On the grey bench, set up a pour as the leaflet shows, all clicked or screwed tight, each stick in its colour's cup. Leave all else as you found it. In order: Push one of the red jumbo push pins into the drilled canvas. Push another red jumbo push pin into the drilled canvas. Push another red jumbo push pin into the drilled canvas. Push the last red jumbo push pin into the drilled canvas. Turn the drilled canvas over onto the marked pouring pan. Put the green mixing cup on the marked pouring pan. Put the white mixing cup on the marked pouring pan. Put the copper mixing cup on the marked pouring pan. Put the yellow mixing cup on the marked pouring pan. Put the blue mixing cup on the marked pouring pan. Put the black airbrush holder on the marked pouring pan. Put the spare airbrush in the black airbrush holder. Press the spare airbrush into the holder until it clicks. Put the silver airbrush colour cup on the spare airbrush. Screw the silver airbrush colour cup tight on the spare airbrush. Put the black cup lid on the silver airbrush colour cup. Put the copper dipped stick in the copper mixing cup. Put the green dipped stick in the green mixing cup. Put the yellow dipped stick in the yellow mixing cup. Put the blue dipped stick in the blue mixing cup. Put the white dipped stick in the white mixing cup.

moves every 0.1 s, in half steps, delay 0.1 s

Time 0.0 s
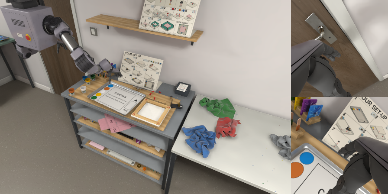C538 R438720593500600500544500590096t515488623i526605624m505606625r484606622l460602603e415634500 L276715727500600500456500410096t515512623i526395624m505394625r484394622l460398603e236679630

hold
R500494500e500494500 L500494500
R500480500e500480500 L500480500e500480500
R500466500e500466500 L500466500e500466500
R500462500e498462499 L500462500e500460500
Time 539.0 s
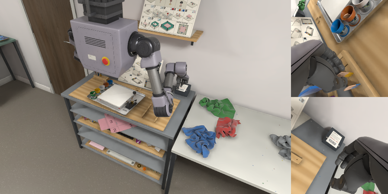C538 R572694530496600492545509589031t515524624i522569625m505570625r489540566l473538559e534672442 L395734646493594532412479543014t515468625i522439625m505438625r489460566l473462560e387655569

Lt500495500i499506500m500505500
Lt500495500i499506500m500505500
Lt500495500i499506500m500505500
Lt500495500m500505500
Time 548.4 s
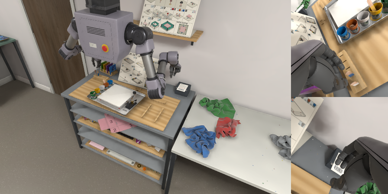C538 R564694570496600492545509589031t515524624i522569625m505570625r489540566l473538559e526672482 L386721650481598509412480543020t515471625i522436626m505436625r489460566l473462559e353656584

hold
hold
hold
L507524499t500499500i500501500
L513546497t500494498i500503499m500502499r500500499
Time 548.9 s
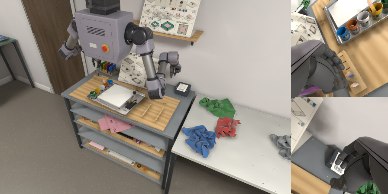C538 R564694570496600492545509589031t515524624i522569625m505570625r489540566l473538559e526672482 L386721650481598509412479543020t515471625i522436626m505436625r489460566l473462559e354657584

L515556497t500498500i500502500m500501500r500501500
L509546500t500497500i500502500m500501500r500500499
L503538499t501495499i500503499m500502499r500500499l500500499
L503530499t500501500i500499500m500501500r500500501l500500501
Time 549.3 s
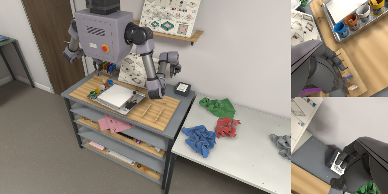C538 R564694570496600492545509589031t515524624i522569625m505570625r489540566l473538559e526672482 L388730650481598508412480543015t515468624i522438625m505437625r489460566l473462559e360662583

L500516500i500499500r500500501
Ll500500501
hold
hold
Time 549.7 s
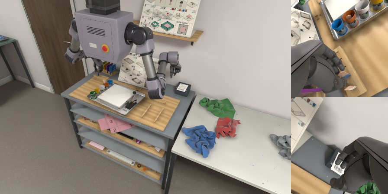C538 R564694570496600492545509589031t515524624i522569625m505570625r489540566l473538559e526672482 L388734650481598509412479543016t515468624i522438625m505438625r489460566l473462560e363663583

Lt500497500i500503500m500503500
Lt500495500i500505500m500504500
Lm500504500
Lt500496500i500505500m500504500
Lt500496500i500505500m500504500
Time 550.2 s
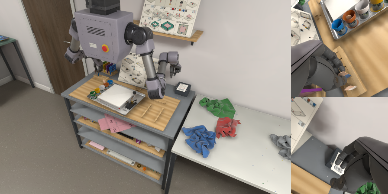C538 R564694570496600492545509589031t515524624i522569625m505570625r489540566l473538559e526672482 L388734650481598509412479543006t515464624i521443625m505442625r489460566l473462560e363663583

Lt500496500i500505500m500504500
Lt500496500i500505500m500505500
Lt500496500i500503500m500505500
Lt501498499i500502499m500500499
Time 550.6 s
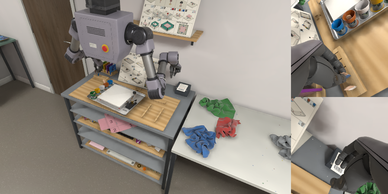C538 R564694570496600492545509589031t515524624i522569625m505570625r489540566l473538559e526672482 L388734650481598509412479543000t515461625i521447626m505446625r489460566l473462560e363663583

Lt501493497i500503498m500501498r500500498l500500498
Lt502489495i500505497m500502497r500500497
Lt501489496i500506498m500504498l500500497
L500500500r500500497
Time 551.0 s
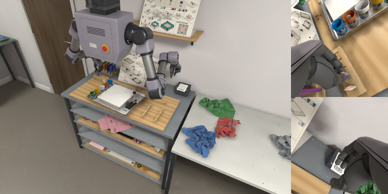C538 R564694570496600492545509589031t515524624i522569625m505570625r489540566l473538559e526672482 L388734650481598509412479543000t515459624i521447625m505446624r489460564l473462558e363663583

Lt501491497r500500497l500500498
Ll500500498
Lr500500497l500500498
hold
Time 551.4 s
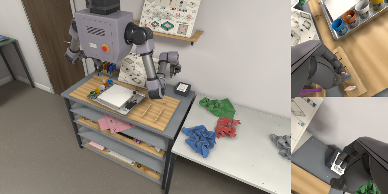C538 R564694570496600492545509589031t515524624i522569625m505570625r489540566l473538559e526672482 L388734650481598509412479543000t515460624i521447626m505447624r489460561l473462555e363663583

L500492500r500499497l500499498
L500476500
L502458496
L510446489497502496500m500503499r500499498l500499498
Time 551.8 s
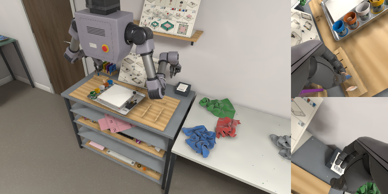C538 R564694570496600492545509589031t515524624i522569625m505570625r489540566l473538559e526672482 L389731650481598509412479543000t515460624i521447625m505447624r488459558l473461553e361663583

L527446474494504490500
L546460454488508485500
L563474438485510481500
L572484431482510477500
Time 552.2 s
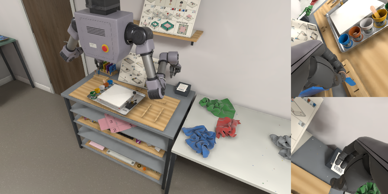C538 R563694570496600492545509589031t515524624i522569625m505570625r489540566l473538559e526672482 L396721643489599504413488547000t515459624i521447625m505446625r488458556l472460552e355659581

L572486431482510477500
L573488429482510477500
L567488436484510478500
L563490440485510481500
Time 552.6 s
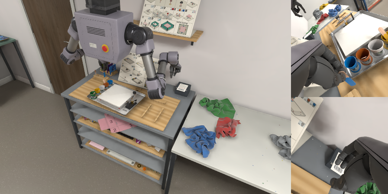C538 R564694570496600492545509589031t515524624i522569625m505570625r489540566l473538559e526672482 L413718627506600492417509554000t515459624i521447625m505446625r488458556l472460552e358663575

L553490449487508482500
L547490457488506485500
L533494467490506488500
L515498483
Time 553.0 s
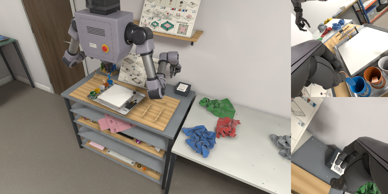C538 R563694570496600492545509589031t515524624i522569625m505570625r489540566l473538559e526672482 L422716618515598484421521557000t515459624i521447625m505446625r488458556l472460552e361666572

Li499507497m500504498r500499500l500499499
hold
hold
L500526504495496504500
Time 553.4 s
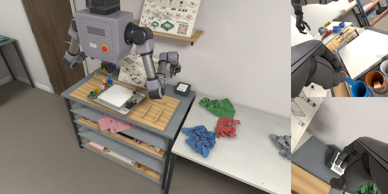C538 R564694570496600492545509589031t515524624i522569625m505570625r489540566l473538559e526672482 L423716617516597483422523558000t515459624i521448625m505447625r488457556l472460551e363667571

L501552507492492507500
L502564505
L499558502
L499548502
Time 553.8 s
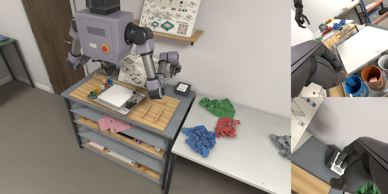C538 R564694570496600492545509589031t515524624i522569625m505570625r489540566l473538559e526672482 L423727618514597479419523554000t515459624i521448625m505447625r488457556l472459551e370671571

L502536501500500500500
L500520500
hold
hold
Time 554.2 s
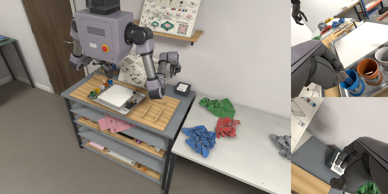C538 R564694570496600492545509589031t515524624i522569625m505570625r489540566l473538559e526672482 L423732618514597479419523554000t515459624i521448625m505447624r488457556l472459551e373672571

hold
Lt500496499i500503499m500502499
Lt500499500i500501500m500501500
Lt500501500i500499500m500499500
hold
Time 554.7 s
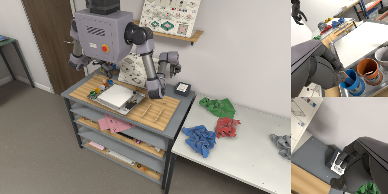C538 R564694570496600492545509589031t515524624i522569625m505570625r489540566l473538559e526672482 L423732618514597479419523554000t515460624i521447626m505446625r488457556l472459551e373672571

Lt500501500i500499500m500498500
Lt500501500i500499500
Lt500505500i501495500m500495500
Lt500509500i501490500m500492500r500502505l500501504
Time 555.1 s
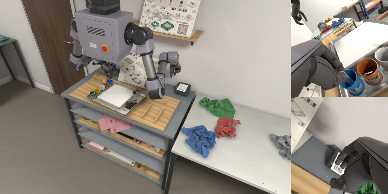C538 R564694570496600492545509589031t515524624i522569625m505570625r489540566l473538559e526672482 L423732618514597479419523554003t514462624i521445625m505444625r488457556l472459551e373672571

Lr500501505
Lr500501505l500501504
Lm500498500r500501505l500501504
Li500499500r500501505l500501504
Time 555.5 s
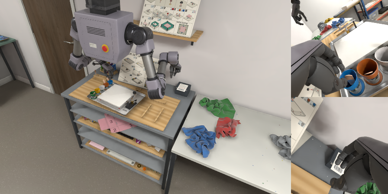C538 R564694570496600492545509589031t515524624i522569625m505570625r489540566l473538559e526672482 L423732618514597479419523554018t514470624i522436625m505437625r489459562l473461555e373672571

Ll500501504
Ll500501502
Ll500501501
hold
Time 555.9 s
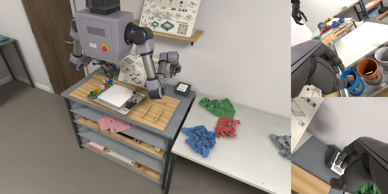C538 R564694570496600492545509589031t515524624i522569625m505570625r489540566l473538559e526672482 L423732618514597479419523554019t514470624i522436625m505436625r489460566l473462559e373672571

hold
hold
L499490502
L496472503
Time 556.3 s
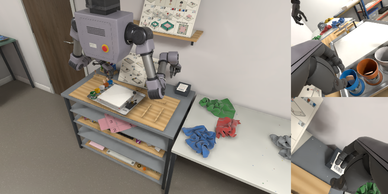C538 R564694570496600492545509589031t515524624i522569625m505570625r489540566l473538559e526672482 L423732618514597479419523554019t514470624i522436625m505436625r489460566l473462559e373672571

L484458514501500503500
L466458530503498504500
L447468549506496505500
L430480565510494507500
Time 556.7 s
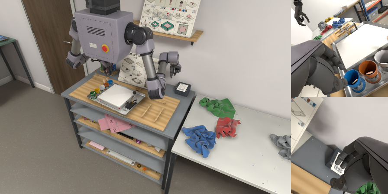C538 R564694570496600492545509589031t515524624i522569625m505570625r489540566l473538559e526672482 L417724624512598482418520553019t514470624i522436625m505436625r489460566l473462559e365667575

L423490575512492508500
L421492579512492508500
L421494579512492508500
L422494577512492508500
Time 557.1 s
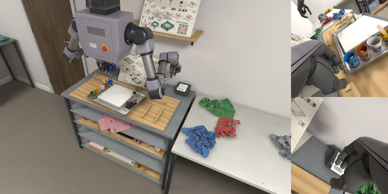C538 R563694570496600492545509589031t515524624i522569625m505570625r489540566l473538559e526672482 L401722639507599490414511550019t514470624i522436625m505436625r489460566l473462559e357659584

L423494575512492508500
L428494569512492508500
L437496562510494507500
L447496554510494507500
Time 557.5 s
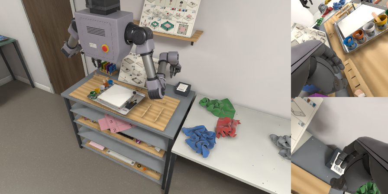C538 R564694570496600492545509589031t515524624i522569625m505570625r489540566l473538559e526672482 L387721652503600497411504546019t514470624i522436625m505436625r489460566l473462559e355655591

L465498538506496505500
L483500516
hold
hold
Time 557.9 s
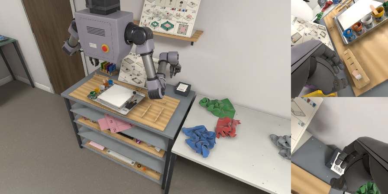C538 R564694570496600492545509589031t515524624i522569625m505570625r489540566l473538559e526672482 L380721659500600500410500544019t514470624i522436625m505436625r489460566l473462559e356653596

hold
L503520486i500501500m500499501
L505540473t501496499i500503499m500501500
L504552471t501500501i500502500
L502548483t501499500i500501500m500501500
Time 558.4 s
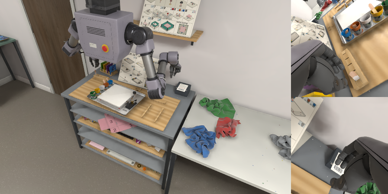C538 R563694570496600492545509589031t515524624i522569625m505570625r489540566l473538559e526672482 L381725656500600500410500544019t515470624i522437625m505436625r489460566l473462559e357654594

L501540494t500496499i500502499m500502499r500500499l500500499
L502530496t500499500i500501500m500499500r500501500l500500501
L500516500t500496499i500502499m500501499l500500499
Lt501494498i500503499m500503499r500500498l500500498
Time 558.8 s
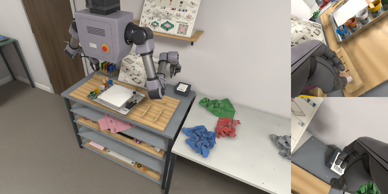C538 R564694570496600492545509589031t515524624i522569625m505570625r489540566l473538559e526672482 L381734654500600500410500544014t515467624i522439625m505437625r489460565l473462559e361657593

Lt500502501i500499501m500500501r500500501l500500501
Lt500502501i500498501m500499501r500500501l500500501
Lt499505502m500499501
Lt500498500i500503500m500503500
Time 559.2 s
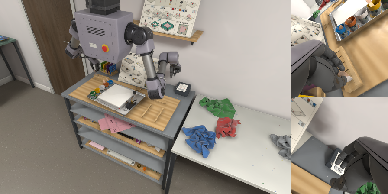C538 R564694570496600492545509589031t515524624i522569625m505570625r489540566l473538559e526672482 L381734654500600500410500544014t515467624i522438625m505437625r489460566l473462559e361657593

Lt500496500i500505500m500505500
Lt500495500
Lt500496500i500505500m500505500
Lt500496500i500505500m500505500
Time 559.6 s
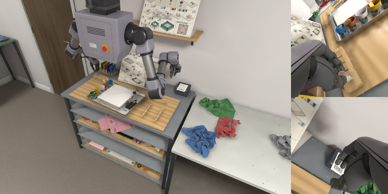C538 R564694570496600492545509589031t515524624i522569625m505570625r489540566l473538559e526672482 L381734654500600500410500544006t515463624i521443625m505442625r489460566l473462559e361657593

Lt500496500i500505500m500505500
Lt500496500i500505500m500505500
Lt500500499i500501500m500501500
Lt500496498i500503498m500501498r500500499
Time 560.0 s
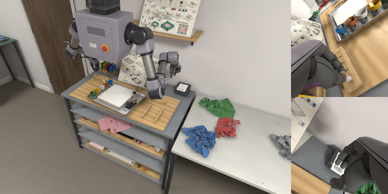C538 R564694570496600492545509589031t515524624i522569625m505570625r489540566l473538559e526672482 L381734654500600500410500544000t515461625i521447626m505447626r489460566l473462559e361657593

Lt501491497i500505498m500503498r500500497l500500498
Lt501488496i500505498m500504498
Lr500500497l500500497
Li499507497r500500497
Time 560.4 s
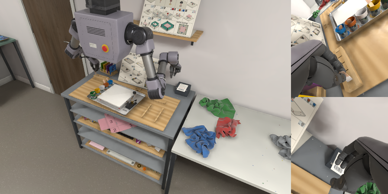C538 R564694570496600492545509589031t515524624i522569625m505570625r489540566l473538559e526672482 L381734654500600500410500544000t515459624i521447626m505447625r489460563l473462558e361657593

Lm500504498l500500498
Lr500500497l500500498
Lr500500497l500500498
L500498500
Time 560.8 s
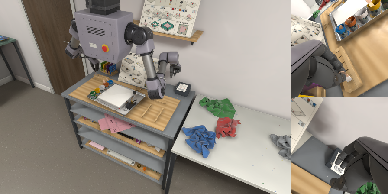C538 R564694570496600492545509589031t515524624i522569625m505570625r489540566l473538559e526672482 L381734654500600500410500544000t515459624i521447625m505447625r489460560l473462555e361657593

L500482500r500499498l500499498
L501464498
L501444494
L506434483r500499499l500499498
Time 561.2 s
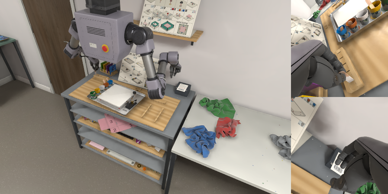C538 R564694570496600492545509589031t515524624i522569625m505570625r489540566l473538559e526672482 L381730654500600500410500544000t515459624i521448625m505447625r488459558l473462553e358656592

L517432459497502496500
L529436436495506493500
L535448419491508491500r500499499l500499499
L539456412490508493500
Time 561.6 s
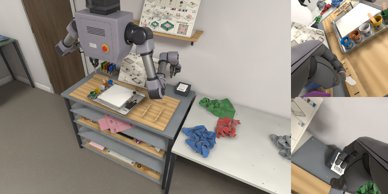C538 R563694570496600492545509589031t515524624i522569625m505570625r489540566l473538559e526672482 L385716644502600498412502547000t515459624i521448625m505447625r488458557l472461551e341645584

L542468407490508493500
L542480407491508491500
L542488405489508490500
L542492405489508490500
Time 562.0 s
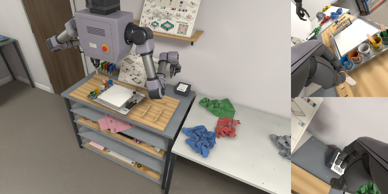C538 R564694570496600492545509589031t515524624i522569625m505570625r489540566l473538559e526672482 L394710625506600492415509551000t515459624i521448625m505447625r488458556l472460551e332636579

L542500405491506491500
L541510408491506491500
L537522416491506491500
L534528425493506492500
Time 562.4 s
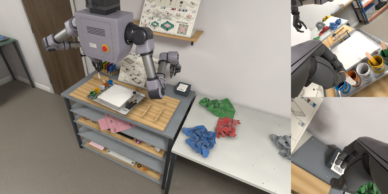C538 R563694570496600492545509589031t515524624i522569625m505570625r489540566l473538559e526672482 L403710606512598486418518554000t515459624i521448625m505447625r488458556l472460551e332639570

L529530436494506495500
L524526449496506495500
L512516472
L504506488
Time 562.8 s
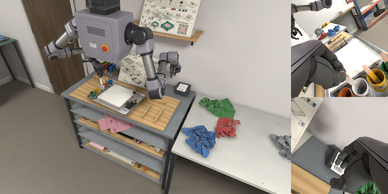C538 R564694570496600492545509589031t515524624i522569625m505570625r489540566l473538559e526672482 L408715594515597482421522557000t515459624i521448625m505447625r488458556l472460551e336647561

hold
hold
L497528501498496499500
L495556502498492499500
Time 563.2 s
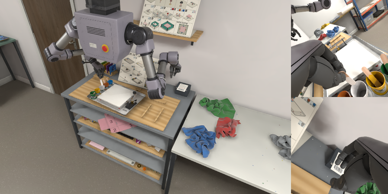C538 R564694570496600492545509589031t515524624i522569625m505570625r489540566l473538559e526672482 L409716593515597482421523557000t515459624i521448625m505447625r488458556l472460551e337648559

L497568501498492499500
L497558501
L499546502
L500534500
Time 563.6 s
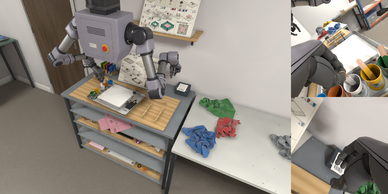C538 R564694570496600492545509589031t515524624i522569625m505570625r489540566l473538559e526672482 L408729593516597481419524553000t515459624i521448625m505447625r488458556l472460551e347658554

L500518500
L500506500
hold
hold
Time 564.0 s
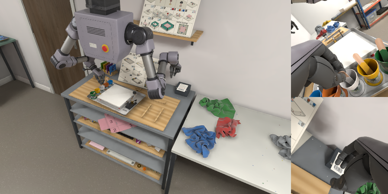C538 R564694570496600492545509589031t515524624i522569625m505570625r489540566l473538559e526672482 L408732593516597481419524553000t515459624i521448625m505447625r488458556l472460551e349660553

L500500500t502493498i500505498m500503499
Lt501498499i500502499m500501499
Lt500501500i500499500m500499500
hold
